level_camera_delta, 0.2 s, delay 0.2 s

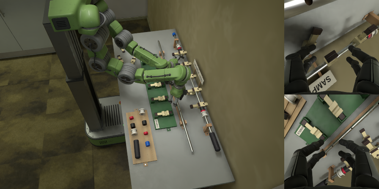R 193 1097 714, 0 100 1, 58 -1 81, 38, tips 18 -27 147, 18 27 146, -18 27 146, -18 -27 146. L 275 1166 1061, 64 56 53, -15 -58 80, 85, tips 18 52 147, 18 -50 147, -18 -52 147, -18 52 147. Base. Camera 1231, -1 82 57, 100 1 0

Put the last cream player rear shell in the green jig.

R500500500500500500501t500500500i500499500m500500500r500500500 L477503522501500500506t500499500i500495500m500501500r500500500 B500500500
